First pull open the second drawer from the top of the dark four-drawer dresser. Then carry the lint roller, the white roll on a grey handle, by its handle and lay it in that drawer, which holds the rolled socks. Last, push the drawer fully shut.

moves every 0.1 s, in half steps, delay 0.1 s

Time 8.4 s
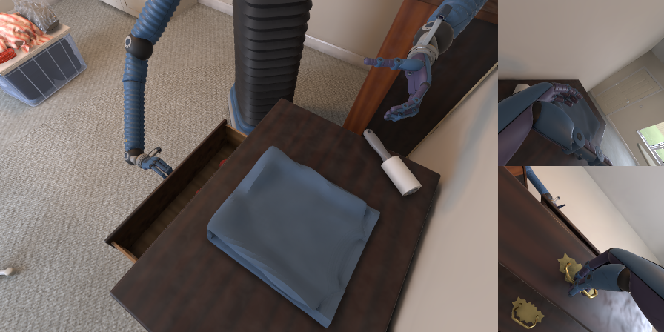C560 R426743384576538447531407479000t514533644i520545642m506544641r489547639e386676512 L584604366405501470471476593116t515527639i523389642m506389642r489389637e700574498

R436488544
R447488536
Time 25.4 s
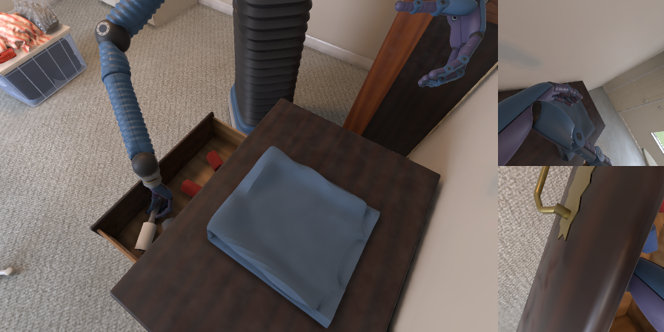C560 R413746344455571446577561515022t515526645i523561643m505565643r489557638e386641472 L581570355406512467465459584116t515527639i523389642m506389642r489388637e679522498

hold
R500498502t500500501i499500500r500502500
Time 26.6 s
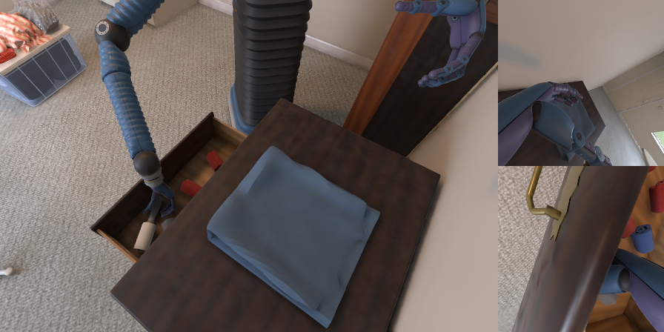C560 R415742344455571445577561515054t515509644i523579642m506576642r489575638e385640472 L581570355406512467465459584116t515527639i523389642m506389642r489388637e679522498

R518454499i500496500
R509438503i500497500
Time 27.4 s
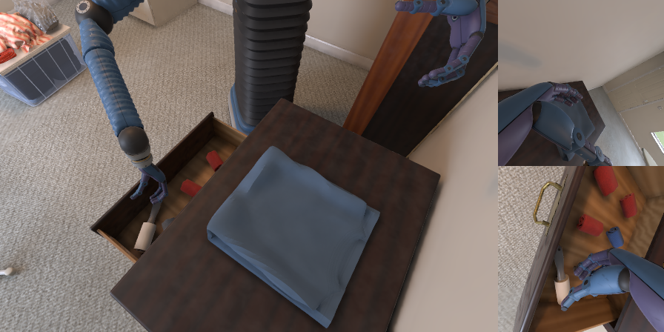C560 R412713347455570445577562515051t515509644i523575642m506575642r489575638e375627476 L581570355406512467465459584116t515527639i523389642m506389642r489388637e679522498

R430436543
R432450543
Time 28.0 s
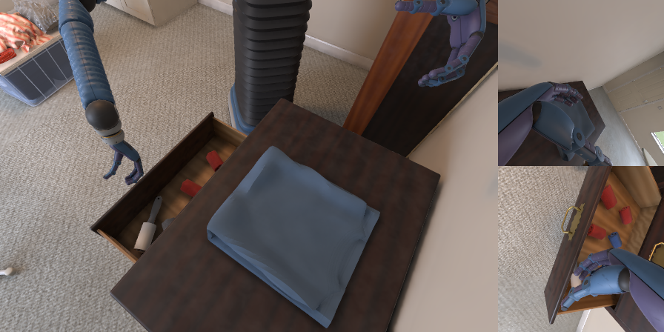C560 R394698358455570445577561515051t515509644i523575642m506575642r489575638e361615491 L581570355406512467465459584116t515527639i523389642m506389642r489388637e679522498

hold
R502496502 L503496504
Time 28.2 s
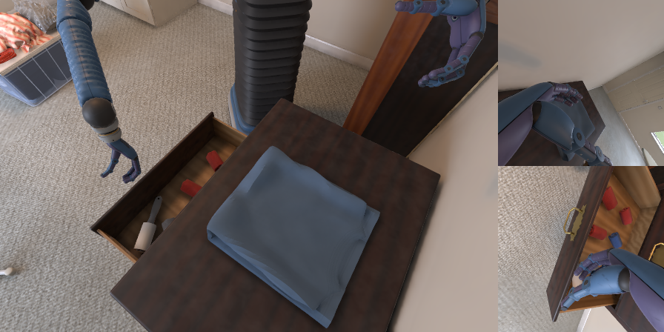C560 R392698359455571445577561515051t515509644i523575642m506575642r489575638e360614492 L581570355406512467465459584116t515527639i523389642m506389642r489388637e679522498

hold
R501496504500500498500t500502500i500498500m500498500r500498500
R499502508499494492500t500505500i500495500m500495500r500495500
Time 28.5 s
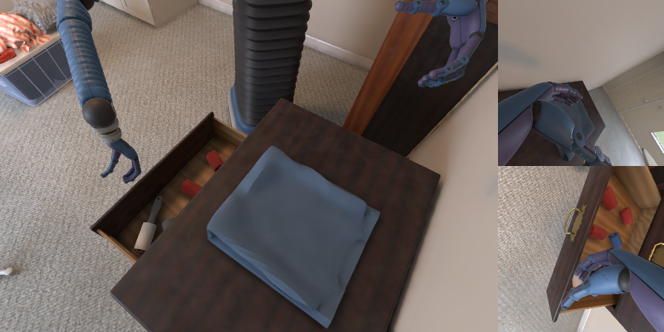C560 R392698359455571445578561515051t515509644i523575642m506575642r489575638e360614492 L581570355406512467465459584116t515527639i523389642m506389642r489388637e679522498

R496512515498490486500i500495500m500495500r500495500
R493520521497486478500t499505500i500495500m500495500r500495500 L500496502
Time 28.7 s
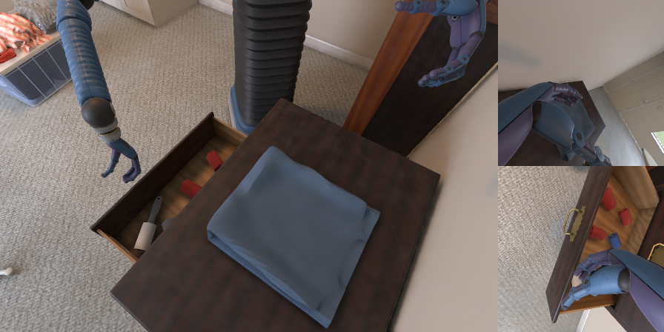C560 R392699360459572444579558517044t515513644i523572642m506572642r489572638e359613494 L582570355406512467465459584116t515527639i523389642m506389642r489388637e679522498

R490528526496482474500t499505500i500495500m500495500r500495500
R488530526494478471500t500505500i500495500m500495500r500495500
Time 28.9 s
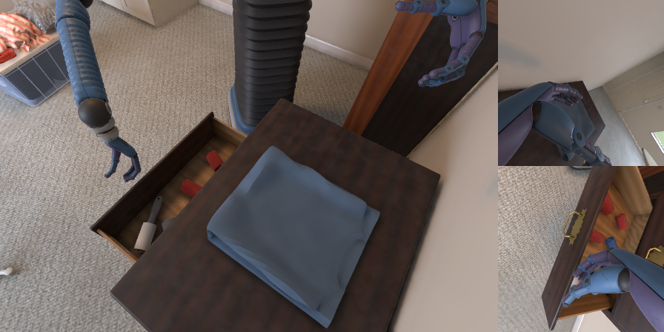C560 R392702362468574441583552521038t515516644i523569642m506569642r489569638e357613498 L581570355406512467465459584116t515527639i523389642m506389642r489388637e679522498

R488532528494478471500t500505500i500495500m500495500r500495500
R488530528494478471500t500505500i500495500m500495500r500495500
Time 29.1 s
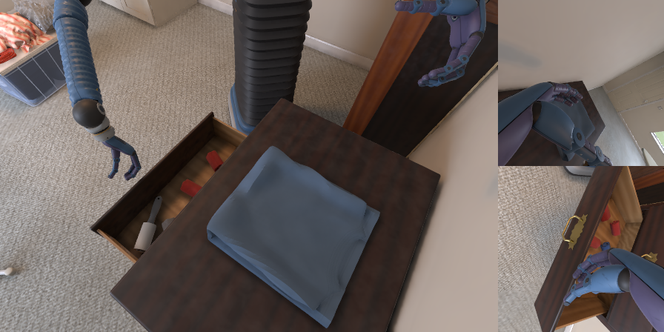C560 R392705364478576438586545525033t515518644i523566642m506567642r489567638e357613499 L581570355406512467465459584116t515527639i523389642m506389642r489388637e679522498

R490532526493478469500t500505500i500495500m500495500r500495500 L503496504
R490534526493478469500t500505500i500495500m500495500r500495500
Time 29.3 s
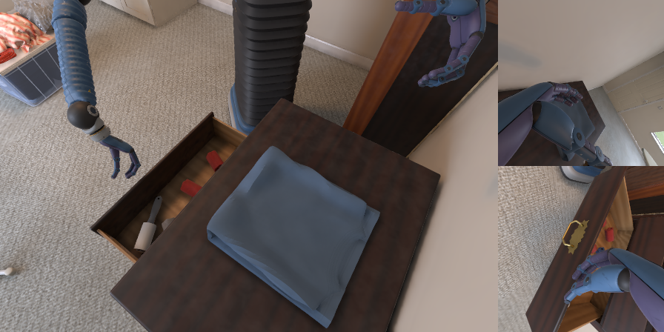C560 R391710367495576435588534533026t515522644i523562642m506563642r489563638e355615503 L581570355406512467465459584116t515527639i523389642m506389642r489388637e679522498

R490534526495480468500t500505500i500495500m500495500r500495500
R490534526494480471500t500505500i500495500m500495500r500495500
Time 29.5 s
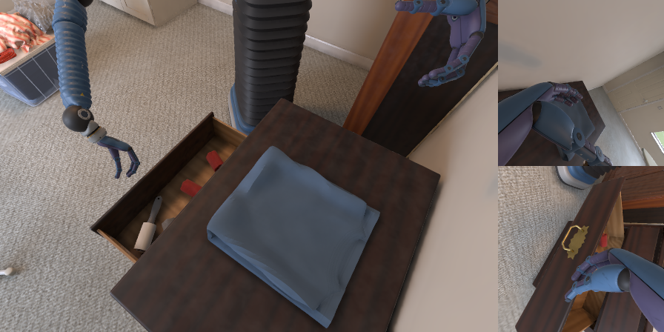C560 R391713369505575434589527537021t515524644i523560642m506560642r489561638e355617504 L581570355406512467465459584116t515527639i523389642m506389642r489388637e679522498

R490534526494478471500t500504500i500495500m500495500r500495500
R495538521494478471500t500504500i500495500m500495500r500495500
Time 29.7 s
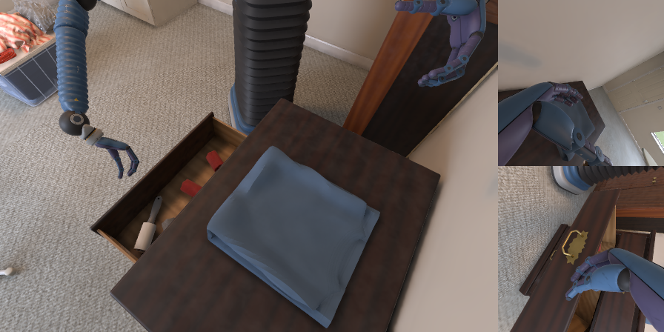C560 R390718372521571433588516545013t515528644i523556642m506556642r489557638e357623504 L581570355406512467465459584116t515527639i523389642m506389642r489388637e679522498

R506542513494480471500t500504499i500495500m500495500r500495500e536566470
R526544498494484477500i500495500m500495500r500494500
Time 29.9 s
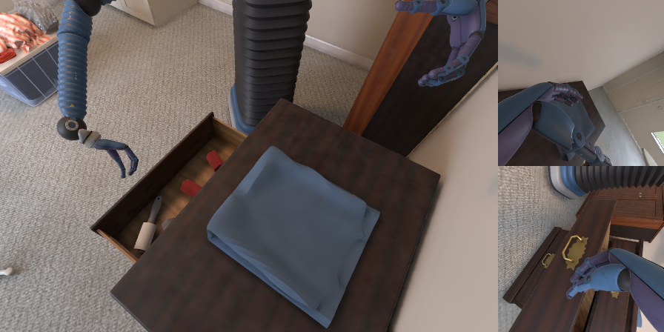C560 R390721374531568434586509550010t515529644i523554642m506554642r489554638e358626503 L581570355406512467465459584116t515527639i523389642m506389642r489388637e679522498

R540540482496490486500t500504499i500495500m500495500r500494500
R543530477499496494500t500505500i500495500m500495500r500495500
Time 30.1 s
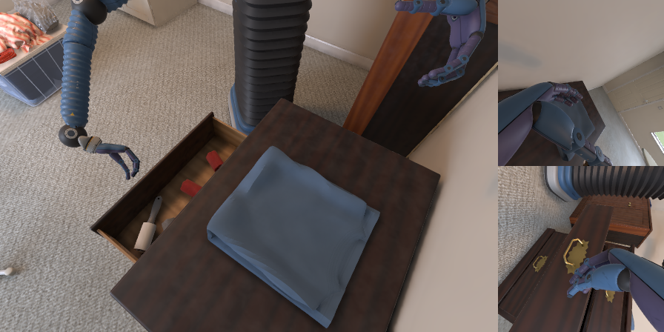C560 R394727373543562435583501556002t515533644i523550642m506550642r489550638e364635498 L581570355406513467465459584116t515527639i523389642m506389642r489388637e679522498

R535518479t500501500i500499500m500499500
R533506479t500511499i499495497m500497498
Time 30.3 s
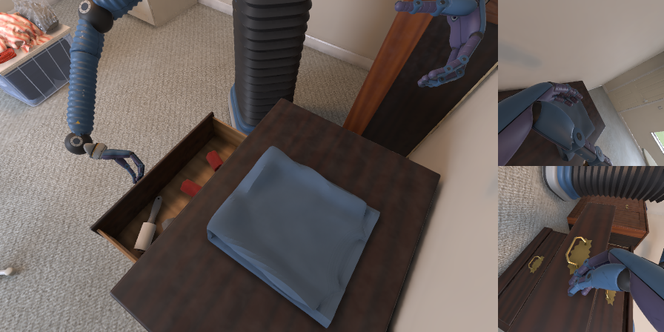C560 R397730371545561435582500557000t515535644i523548643m506548642r489547638e366637497 L581570355406512467465459584116t515527639i523389642m506389642r489388637e679522498

R535498479t502523496i497489494m500494496
R544494471t503536492i496483491m499491495
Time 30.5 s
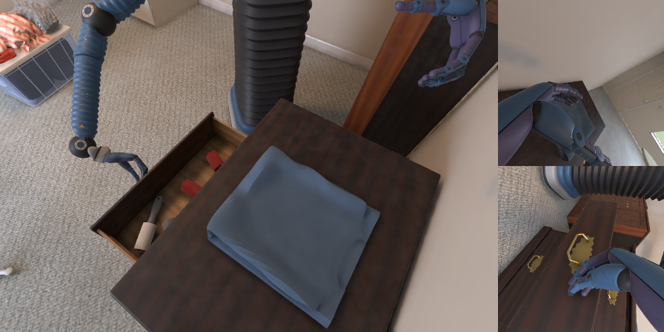C560 R400731369545562435582500557000t515536644i523547642m506547642r490544636e368639495 L581570355406512467465459584116t515527639i523389642m506389642r489388637e679522498

R561496461t503528494i496486493m499492496
R577494448t502516498i497490497m499494498
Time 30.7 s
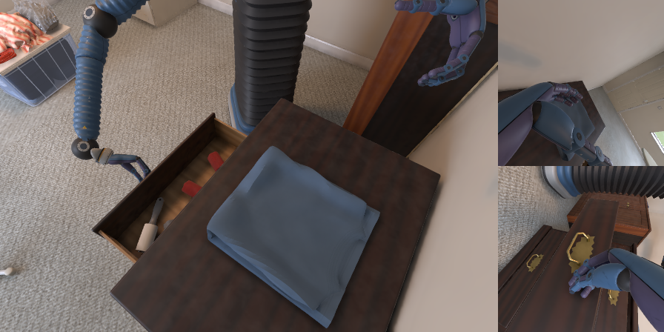C560 R405731366545561435582500557000t514542643i524546641m506547642r490541635e371641491 L581570356406512467465459584116t515527639i523389642m506389642r489388637e679522498

R586494441t501502500i499497500m500496500 L502498502
R591494436t501498499i501498500m500498500
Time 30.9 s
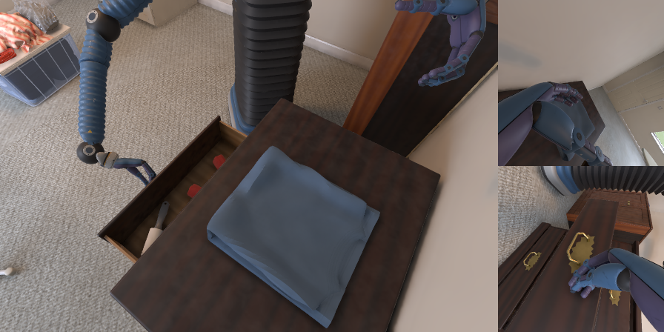C560 R411731362545561435582500557000t514542643i523547642m505547642r490541635e373642489 L581570355406512467465459584116t515527639i523389642m506389642r489388637e679522498

R592494438m500498500
R592494438
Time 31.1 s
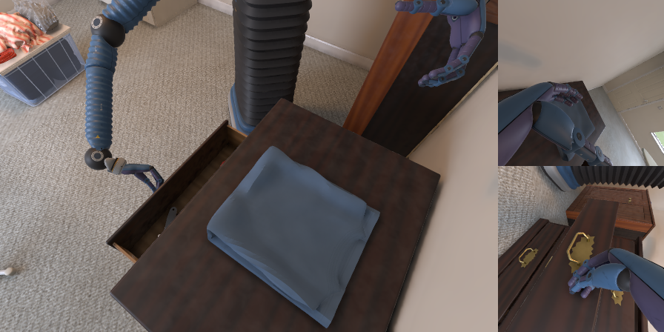C560 R420731355545561435582500557000t514538643i524546643m505546642r490542635e378645484 L581570355406512467465459584116t515527639i523389642m506389642r489388637e679522498

R592494438t500500499i500499500m500499500
R592494438t500499500 L502498502
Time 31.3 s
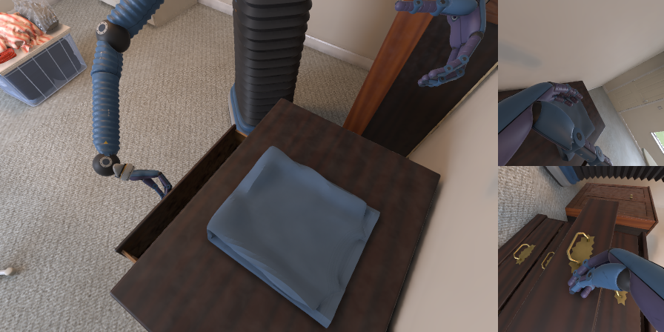C560 R429731349545561435582500557000t515539643i524547643m505547643r490541635e383647479 L581570355406512467465459584116t515527639i523389642m506389642r489388637e679522498

R592494438
R590494440
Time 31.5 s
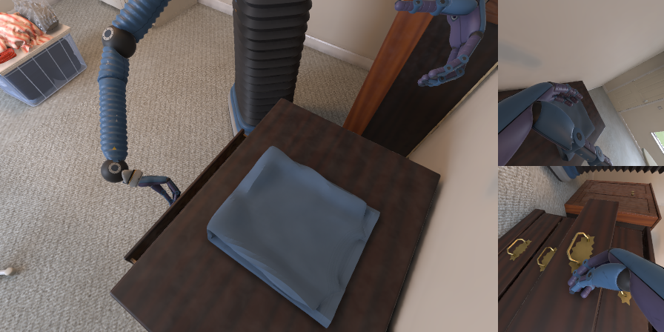C560 R440731341545561435582500557000t515539643i525547643m505547643r490542635e393649470 L581570355406512467465459584116t515527639i523389642m506389642r489388637e679522498

R586494443t500501499 L503496504
R577494448i499498499
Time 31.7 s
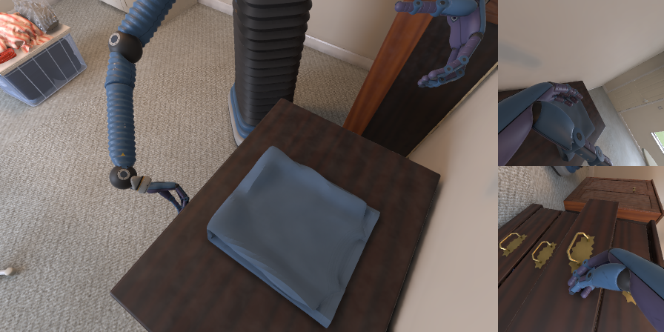C560 R446731336545561435582500557000t514538643i524547643m505546643r490541635e396650467 L581570355406512467465459584116t515527639i523389642m506389642r489388637e679522498

R566494456
R553494464t500499499i499499499
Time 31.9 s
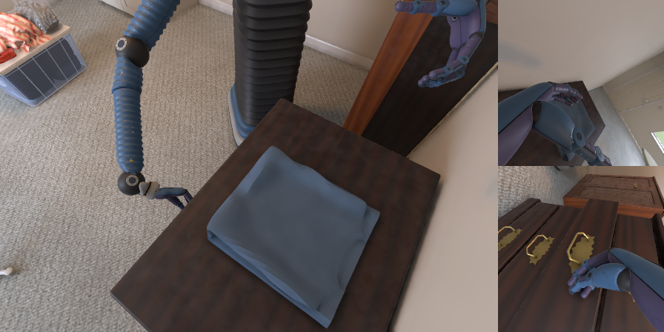C560 R456731330545561435582500557000t515539643i524547643m505547643r490541635e406651460 L581570355406512467465459584116t515527639i523389642m506389642r489388637e679522498

R544494471
R531494479t500500499
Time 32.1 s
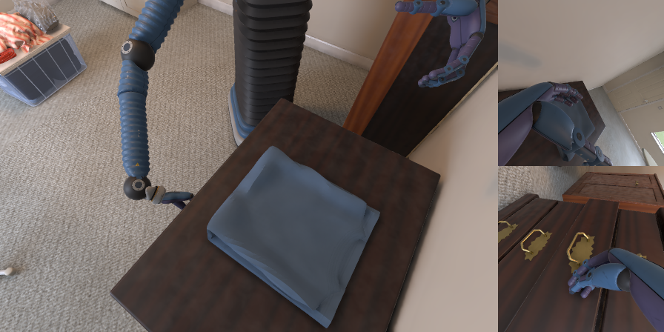C560 R460731327545561435582500557000t515539643i524547643m505547643r490542635e411651457 L581570355406512467465459584116t515527639i523389642m506389642r489388637e679522498

R522494487i500498499
R517494491
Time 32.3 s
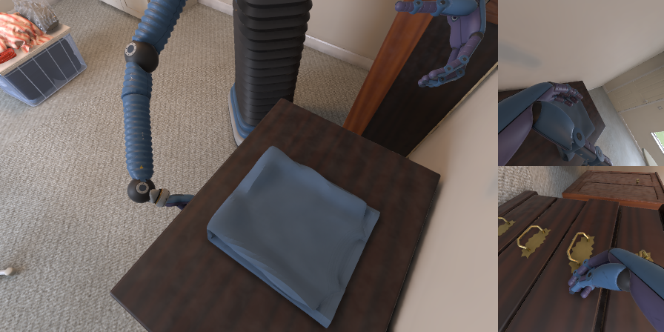C560 R463731325545561435582500557000t515539643i524547643m505547643r490542635e413651456 L581570355406512467465459584116t515527639i523389642m506389642r489388637e679522498

R513494494
R511494494i499498500
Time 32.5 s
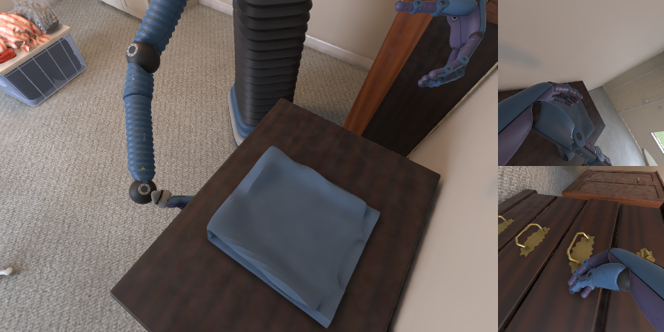C560 R464731324545561435582500557000t515539643i525547643m505547643r490541635e414651455 L581570355406512467465459584116t515527639i523389642m506389642r489388637e679522498

R509494495t500499500
R511494494
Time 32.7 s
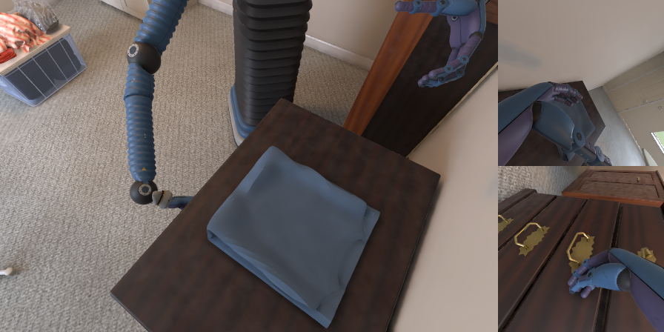C560 R465731324545561435582500557000t515539643i525547643m505547643r490542635e414651455 L581570355406512467465459584116t515527639i523389642m506389642r489388637e679522498

hold
R509494495t500501499i499498499
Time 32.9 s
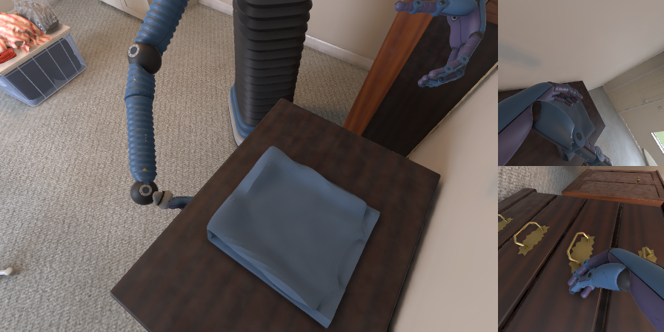C560 R465731323545561435582500557000t515538643i524547643m505547643r490542635e415651455 L581570355406512467465459584116t515527639i523389642m506389642r489388637e679522498

R511494494
hold
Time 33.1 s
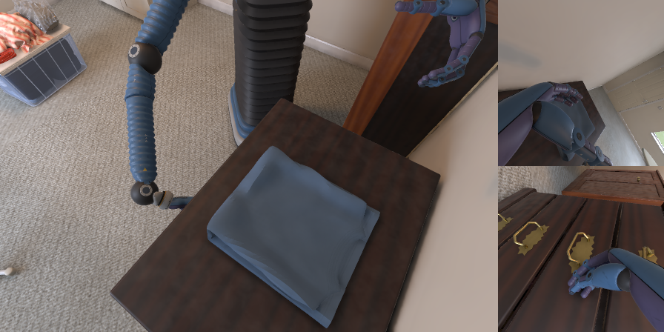C560 R465731323545561435582500557000t515539643i524547643m505547643r490541635e415651454 L581570355406512467465459584116t515527639i523389642m506389642r489388637e679522498

hold
Rt500500499
R507494495
Ri500498499
Rt500499499
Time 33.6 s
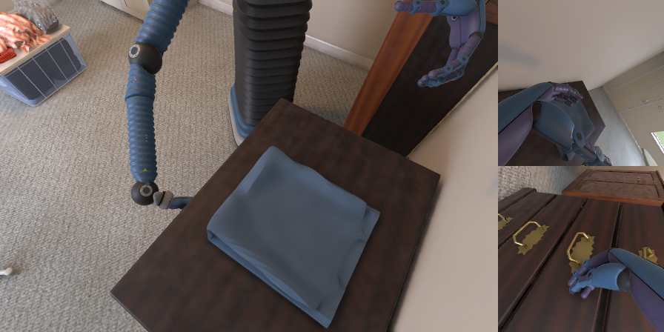C560 R466731323545561435582500557000t515539643i525547643m505547643r490541635e415651454 L582570355406512467465459584116t515527639i523389642m506389642r489388637e679522498

R509494495
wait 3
R494480513t500498500i499500500m500500499r499506503
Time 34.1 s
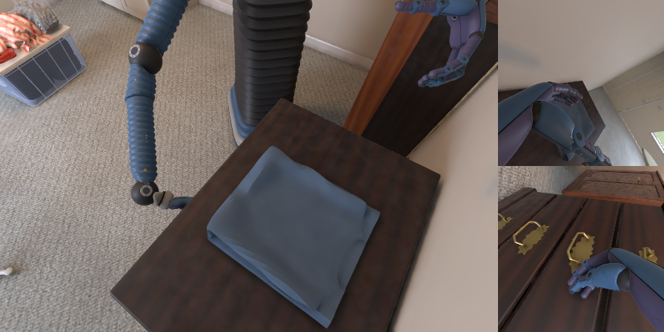C560 R466731323545561435582500557000t515539643i525547643m505547643r490541634e415651454 L581570355406512467465459584116t515527639i523389642m506389642r489388637e679522498

R478466530t499490501i500507500m500508500r499514504
R456458545500500500500t499479501i501516500m500517501r500516501
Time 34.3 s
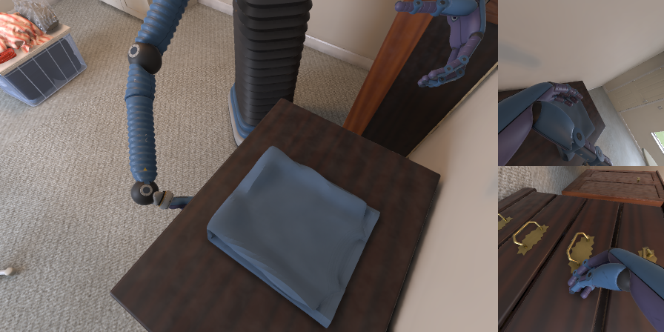C560 R464729325545561435582500557000t515538643i524547643m505547643r489545637e409650458 L581570355406512467465459584116t515527639i523389642m506389642r489388637e679522498

R443458553t500476501i500521500m500520500r500518500 L501494506
R429464553i499516499m500515499r501511499
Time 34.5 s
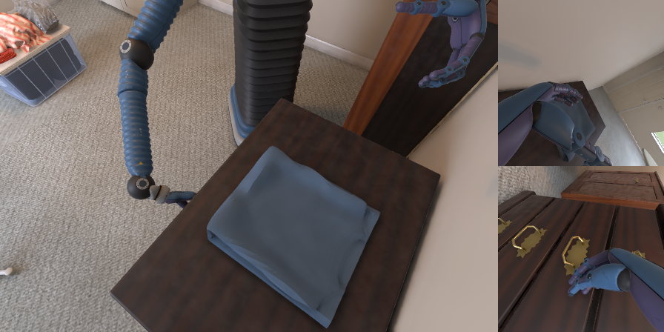C560 R460725329545561435582500557017t514526644i525557643m505558643r489556638e400648463 L582570355406512467465459584116t515527639i523389642m506389642r489388637e679522498

R423474552r500511500
R430484543
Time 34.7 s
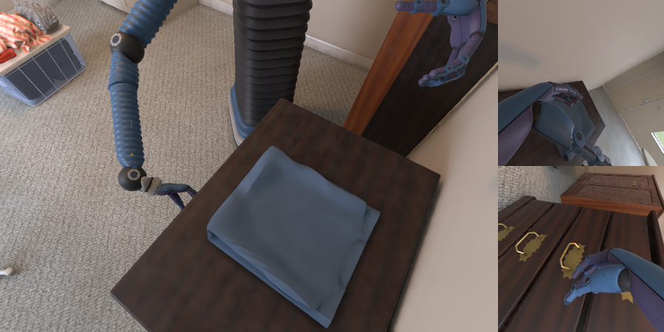C560 R452722335545561435582500557038t514515644i524568642m505568642r490564637e392646469 L581570356406512467465459584116t515527639i523389642m506389642r489388637e679522498

R440488533i499500500m501500500
R457490523
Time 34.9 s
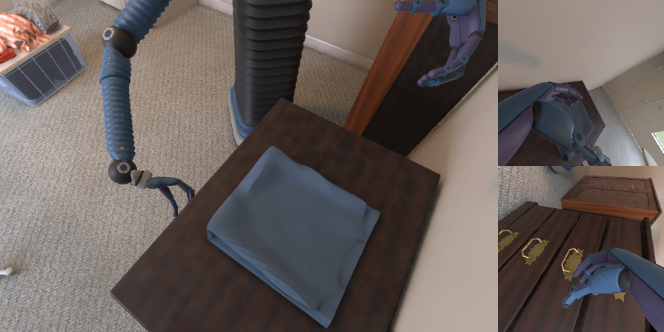C560 R445721339545561435582500557041t514514644i524569642m505569642r490569637e388645472 L581570355406512467465459584116t515527639i523389642m506389642r489388637e679522498

R470492517
R487494510
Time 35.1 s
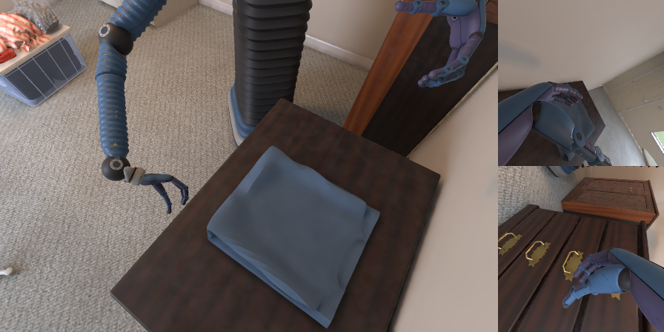C560 R440721341545561435582500557040t514513644i523569642m506569642r489570637e386644474 L581570355406512467465459584116t515527639i523389642m506389642r489388637e679522498

hold
hold
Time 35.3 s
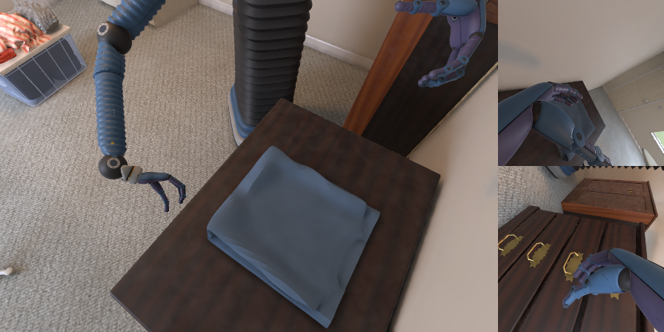C560 R439720342545561435582500557040t514513644i523569642m506569642r489570637e385644474 L581570355406512467465459584116t515527639i523389642m506389642r489388637e679522498

hold
hold
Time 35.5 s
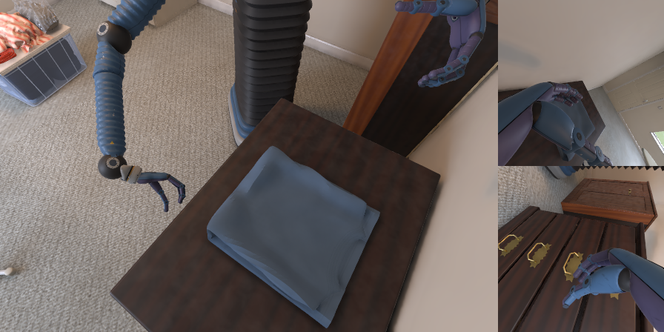C560 R439720342545561435582500557040t514513644i523569642m506569642r489570637e385644474 L581570355406512467465459584116t515527639i523389642m506389642r489388637e679522498

hold
R500494502 L503496504
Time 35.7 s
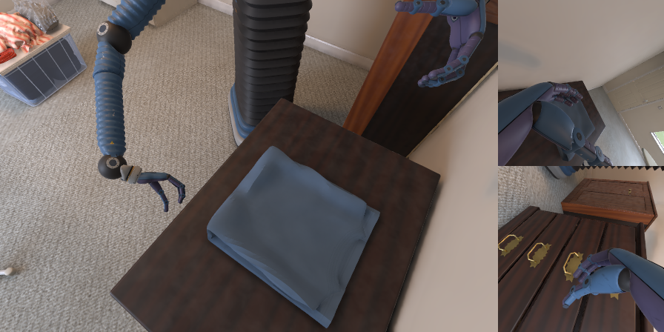C560 R439720342545561435582500557040t514513644i523569642m506569642r489570637e385644474 L581570355406512467465459584116t515527639i523389642m506389642r489388637e679522498

hold
hold
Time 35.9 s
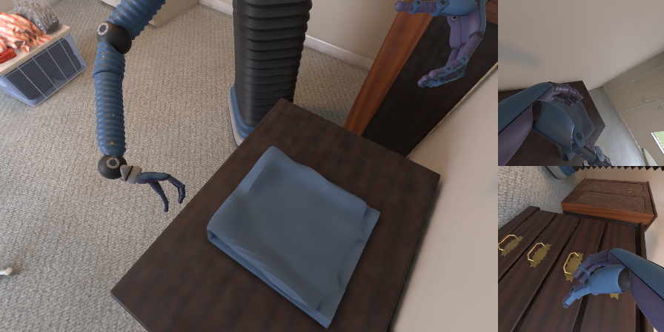C560 R439720342545561435582500557040t514513644i523569642m506569642r489570637e385644474 L581570355406512467465459584116t515527639i523389642m506389642r489388637e679522498

R502496502
hold
